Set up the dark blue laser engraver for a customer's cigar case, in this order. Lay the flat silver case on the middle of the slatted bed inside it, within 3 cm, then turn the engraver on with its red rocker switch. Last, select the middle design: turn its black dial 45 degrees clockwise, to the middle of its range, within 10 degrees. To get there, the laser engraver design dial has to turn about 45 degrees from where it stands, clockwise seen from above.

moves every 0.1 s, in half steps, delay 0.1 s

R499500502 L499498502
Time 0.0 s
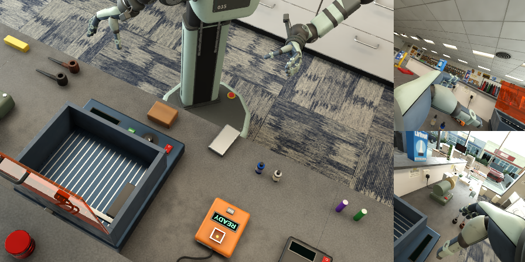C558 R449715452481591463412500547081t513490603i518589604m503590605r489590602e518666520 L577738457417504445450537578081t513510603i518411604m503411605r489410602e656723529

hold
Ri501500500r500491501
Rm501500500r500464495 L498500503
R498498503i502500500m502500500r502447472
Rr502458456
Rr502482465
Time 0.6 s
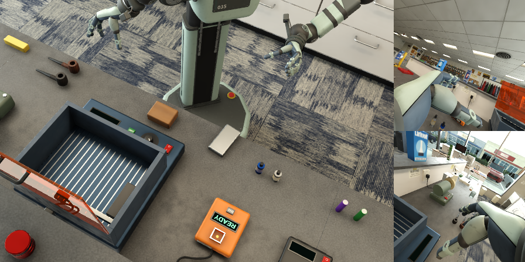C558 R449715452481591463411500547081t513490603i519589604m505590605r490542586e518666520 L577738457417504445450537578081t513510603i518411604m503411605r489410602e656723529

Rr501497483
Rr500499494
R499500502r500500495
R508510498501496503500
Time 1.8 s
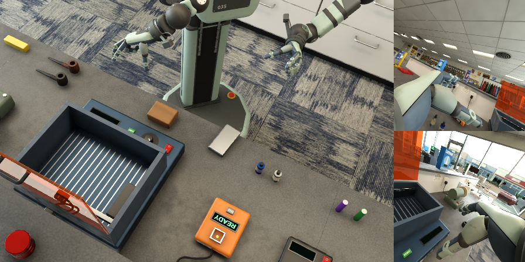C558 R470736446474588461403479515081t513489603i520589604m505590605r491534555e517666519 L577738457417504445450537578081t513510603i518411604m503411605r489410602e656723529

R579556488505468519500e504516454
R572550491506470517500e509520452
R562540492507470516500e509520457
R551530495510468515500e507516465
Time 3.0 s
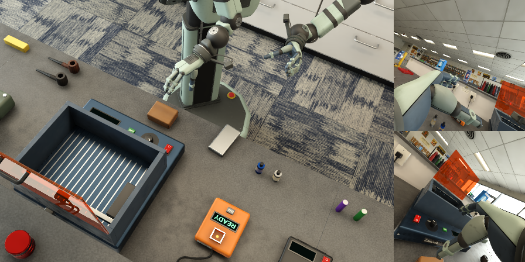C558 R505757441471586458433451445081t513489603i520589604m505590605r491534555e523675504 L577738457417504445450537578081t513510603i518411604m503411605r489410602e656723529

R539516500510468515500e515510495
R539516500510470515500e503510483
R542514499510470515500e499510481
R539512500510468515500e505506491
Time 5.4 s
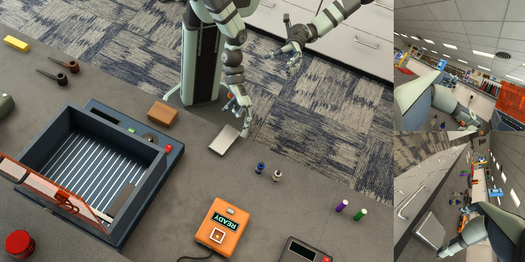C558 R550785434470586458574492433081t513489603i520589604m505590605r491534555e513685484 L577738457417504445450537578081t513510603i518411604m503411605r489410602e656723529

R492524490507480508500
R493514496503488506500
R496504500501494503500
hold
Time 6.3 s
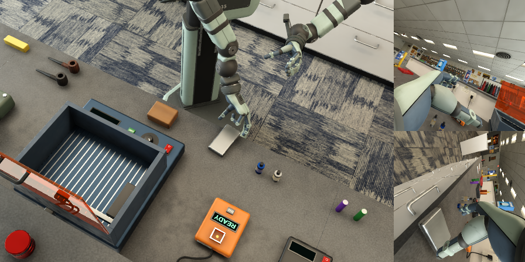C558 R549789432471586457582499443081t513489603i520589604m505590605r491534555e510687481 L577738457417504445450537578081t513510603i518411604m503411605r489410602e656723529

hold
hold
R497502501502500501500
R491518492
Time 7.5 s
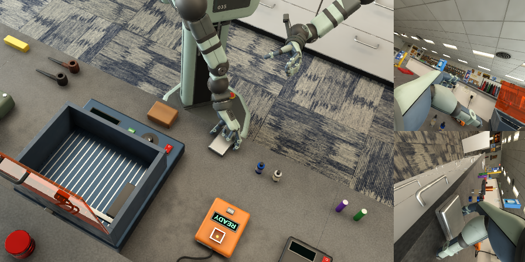C558 R543803425470586458582500442081t513489603i520589604m505590605r491534555e508698473 L577738457417504445450537578081t513510603i518411604m503411605r489410602e656723529

Rt500502501i500496501m500498500
R497500501t500505501i500492501m500495500
Rt500508501i500490501m500492500
Rt500510501i500489500m500490500
Rt500510500i500488500m500489500
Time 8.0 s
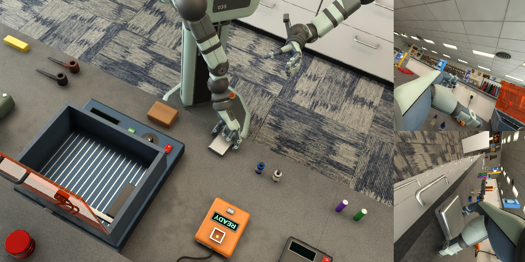C558 R543803425470586458582500442074t513496604i519581605m505583605r491534555e508698473 L577738457417504445450537578081t513510603i518411604m503411605r489410602e656723529

Rt500510500i501495500m500489500
Rt500504500i501494500m500495500
Rt500501500i501498500m501500500
Rt500513499i500493500m500495499r500500499
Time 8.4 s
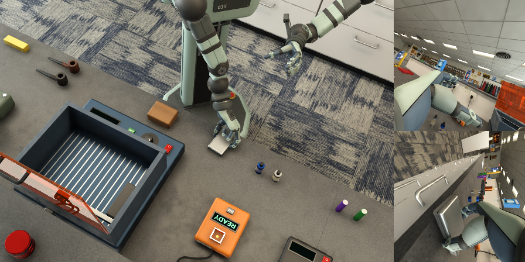C558 R543803425471586458582500442058t513504605i519575605m505574605r491534555e508698473 L577738457417504445450537578081t513510603i518411604m503411605r489410602e656723529

Rt501526497i500487500m500489498r500500497
R498498503t502533494i499482499m499484497
R498488503t501531494m499483497r500500498
R499476502t502532493i499481498m499482496r500500498
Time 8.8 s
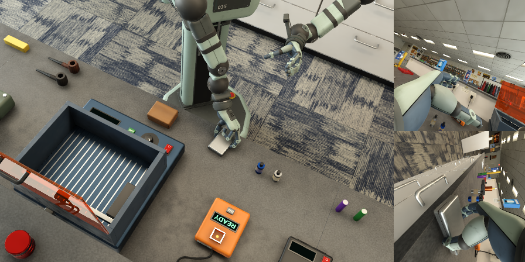C558 R543803425470586458582500442054t513507605i519574605m505574605r491534553e508697473 L577738457417504445450537578081t513510603i518411604m503411605r489410602e656723529

R500454500t502531494m500483497r500500498
R499440502t501530494i500483499m500484497r500500498
R499440502t501527495i500485499m500486498r500500498
R499452502t501523497i499487500m500488499r500501498e481474517
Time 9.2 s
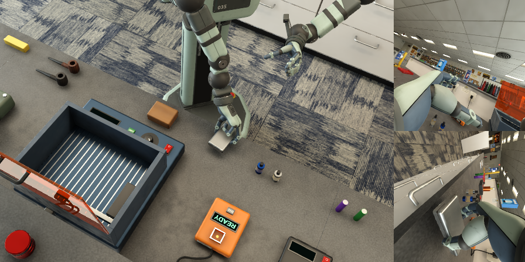C558 R543792425470586458582500442054t513506605i520573605m506573605r492534550e506689478 L577738458417504445450537578081t513510603i518411604m503411605r489410602e656723529

R499472502t500520498i499489500m500490499r500501498
R497490501t500518499i499490500m499491499r500501498
hold
Rt501526497i499487499m499487498r500501499
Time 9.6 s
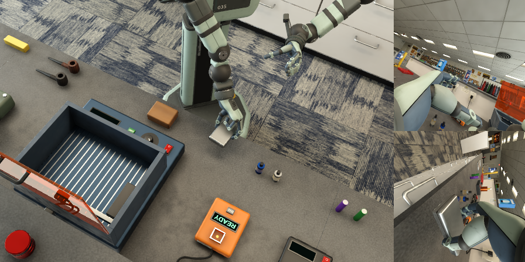C558 R543788425470586458582500442055t513505605i520573606m505573606r491535548e504687479 L577738457417504445450537578081t513510603i518411604m503411605r489410602e656723529

R499494502500502500500t502533493i499483498m500484496
R491478499500508500500t502534493m500483496r500501499
R484458495500516500500i499483498
R473438491500524500500
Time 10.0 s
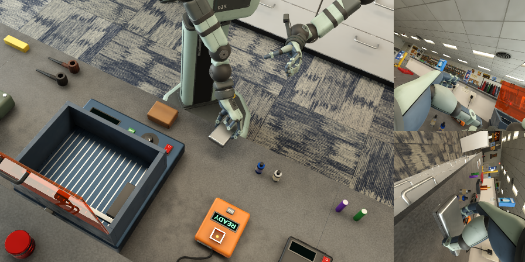C558 R541785425468586460579501439054t513506605i520572605m506573605r491536547e503684482 L577738457417504445450537578081t513510603i518411604m503411605r489410602e656723529

R464422486500532500500
R453418482500536500500
R445422479500536500500t502532493i499484498m499485497
R435430476500536500500
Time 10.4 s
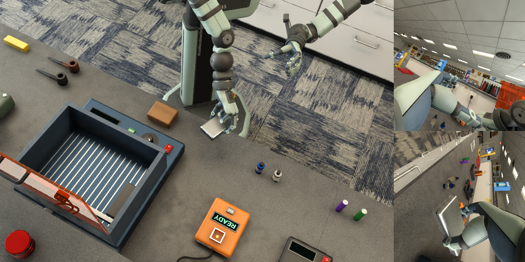C558 R533769421460586468562501422054t513506605i519572605m506573605r491536547e501676490 L577738458417504445450537578081t513510603i518411604m503411605r489410602e656723529

R428438472500536500500t502531494i499485499
R422448471500536500500t502529495i499486499m500486498
R417458468499536502500t502524497i500488499m500489498
R411470466499536502500t501520498i500490500m500491499
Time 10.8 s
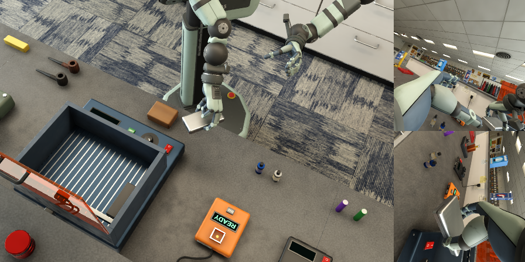C558 R517757415453586481539500408054t513506605i519573605m505573605r491536547e497673493 L577738457417504445450537578081t513510603i518411604m503411605r489410602e656723529

R411480466500536500500t501518499i500491500m500492499
R409490465500536500500t501520498i499490500m500491499
R406496466499536502500t501525496i499487499m500488498
R406498466499534502500t502532494i499484498m499485497
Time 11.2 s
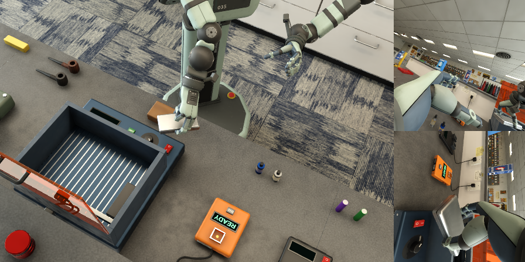C558 R495753407449586496509500400055t513506605i520573605m506573605r491536547e494676489 L577738457417504445450537578081t513510603i518411604m503411605r489410602e656723529

R406498466500534500500t502533493i499483498m499484496
R406498466500536500500t502532494m499484497e489538459
R408498467499536502500t501531494i499484499m500485497e493544457
R408500467499536502500t501529495i499485499m500486498
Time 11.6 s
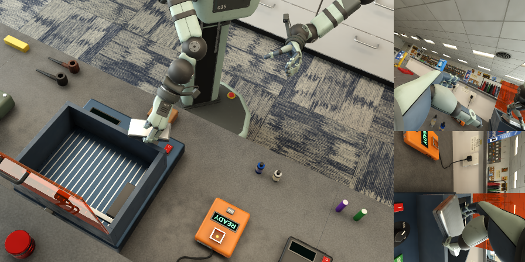C558 R478753400450586508486501401054t514506605i520573605m505573605r491536547e492684481 L577738457417504445450537578081t513510603i518411604m503411605r489410602e656723529

R406500466499536502500t501527496i499486499m500487498
R406500466499536502500t501526496i499487499
R408502467499536502500m500488498
R413512470498534499500t501525496
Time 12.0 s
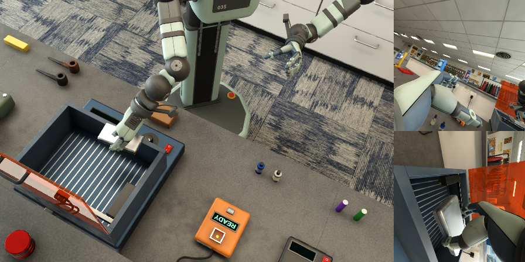C558 R455754391454586523456501410055t513506605i519573605m506573605r491536547e492699470 L577738457417504445450537578081t513510603i518411604m503411605r489410602e656723529

R419524472497532501500e498634448
R435540476497520501500e484620463
R455558483499508502500e474600478
R467570493499504502500 L500498504
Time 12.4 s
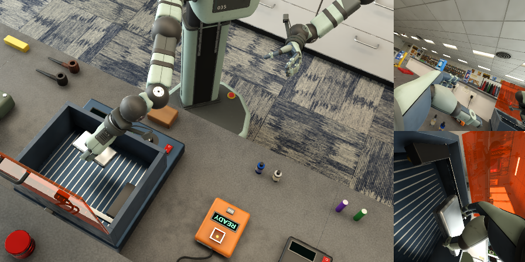C558 R442761386459586530442501418055t513506605i519573605m506573605r491536547e489723462 L577738457417504445450537578081t513510603i518411604m503411605r489410602e656723529

R482576499t501524497i499488499
R494576503
R500572504
R500556507
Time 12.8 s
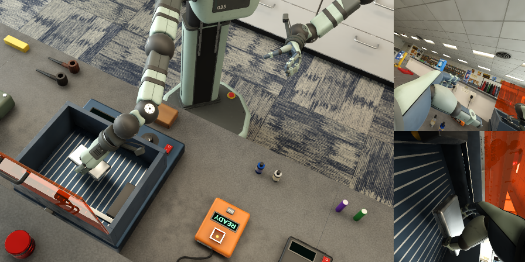C558 R438778384459586531441501419055t513506605i519573605m506573605r491536547e486734461 L577738457417504445450537578081t513510603i518411604m503411605r489410602e656723529

R499538506
R500526507
R500522507
R503514506t501525496
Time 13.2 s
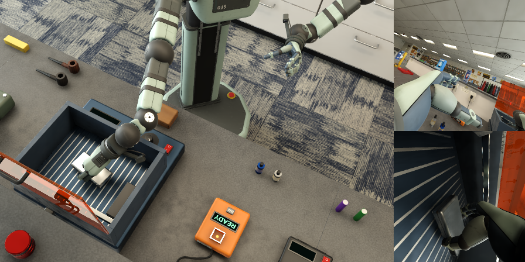C558 R438787384459586531441500419055t513506605i519573605m506573605r491536547e486739462 L577738457417504445450537578081t513510603i518411604m503411605r489410602e656723529

hold
hold
hold
R500498504500500500500
hold
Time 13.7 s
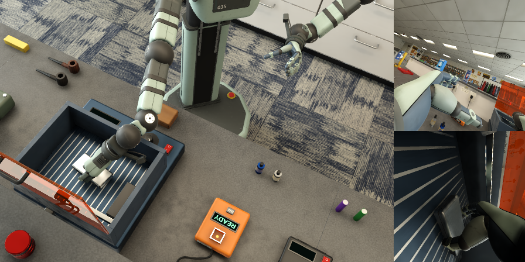C558 R438788384458586530441500419055t513506604i519573605m506573605r491536547e486739462 L577738457417504445450537578081t513510603i518411604m503411605r489410602e656723529

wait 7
Rt501515499i500493500m500493499
Rt500502500i500499500m500499500
Rt500499500i500501500m500501500
hold
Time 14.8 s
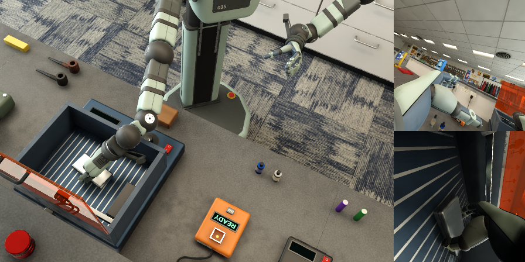C558 R438788384458586530441500419058t513503604i519574605m506574605r491536547e486739462 L577738457417504445450537578081t513510603i518411604m503411605r489410602e656723529

Ri500501500m500501500
Rt501500500i500501500m500501500
Rt500497500i500505500m500504500
Rt500492500i500509500m500507500r500499503
Rt500491500i501511500m500510500r500498505
Ri501508500r500498506
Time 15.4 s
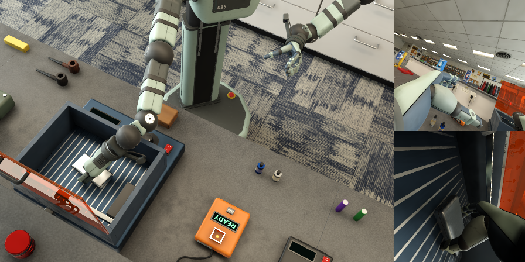C558 R438788384458586530441500419074t513496604i519584605m506582606r491535549e486739462 L577738457417504445450537578081t513510603i518411604m503411605r489410602e656723529

Ri501502500m500503500r500499505
Ri500498500r500500504
hold
Ri500499500
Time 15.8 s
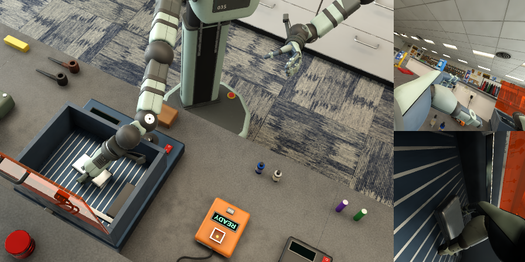C558 R438788384458586530441500419079t513493604i520585605m506585605r491534555e486739462 L577738457417504445450537578081t513510603i518411604m503411605r489410602e656723529

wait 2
Rt499501500
hold
R502496508
R504496509
R504496509
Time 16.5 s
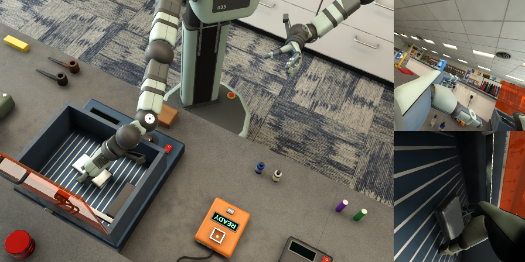C558 R439788384458586530441500419078t512494604i520584605m506585605r491534555e486738461 L577738457417504445450537578081t513510603i518411604m503411605r489410602e656723529

hold
hold
hold
R500476507
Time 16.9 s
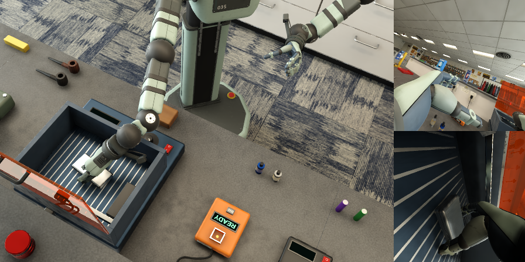C558 R439788384458586530441500419078t512494604i520584605m506585605r491534555e487738461 L577738457417504445450537578081t513510603i518411604m503411605r489410602e656723529

R500452507t500503500i500498500m500499500
R500428507t500506500i500494500m500495500
R502412508t500509500i500491500m500492500
R505398507t500510500i500490500m500490500
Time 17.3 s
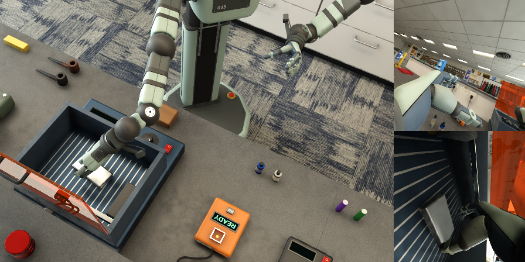C558 R439774385458586530441500419066t513500604i520578605m506580605r491534555e488728461 L577738457417504445450537578081t513510603i518411604m503411605r489410602e656723529

R510394511501500498500t500511500i500490500m500490500
R527398518498500496500t500511500i500490500m500489500
R545410526493500496500t500511500i500489500m500489500
R560438535483498493500t500511500i500489500m500489500e519394534
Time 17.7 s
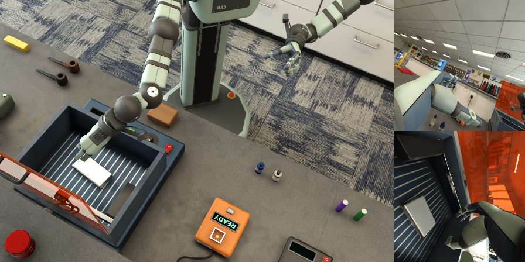C558 R444753387460587528441499419040t512514604i520565605m506567606r491534555e492712465 L577738457417504445450537578081t513510603i518411604m503411605r489410602e656723529

R571462541478496490500t500510500i500489500m500489500
R581476547476494486500t500510500i500495500m500489500
R589488550471494483500t500503500i500495500m500494500
R596496549469494482500t500503500i500496500m500496500
